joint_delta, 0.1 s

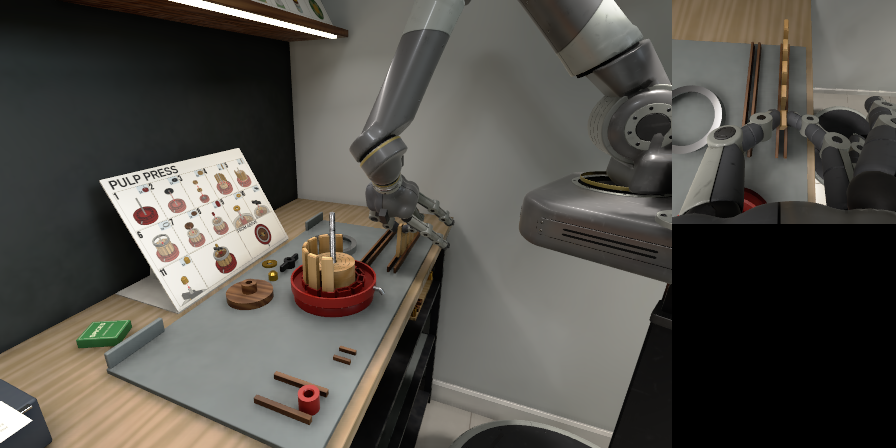R joints -28 33 15 126 -78 66 -130, 444 121 108, 26 -59 -77, -91 -41 0, 3, tips 0 -15 175, 30 109 168, 0 12 177, -30 109 169. Torso joints 798. Base. Camera -89 778 429, 71 -61 -35, -65 -76 -2

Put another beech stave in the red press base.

R490464516494531539456497t500513494i500492505m500479490r500493504 B500500500
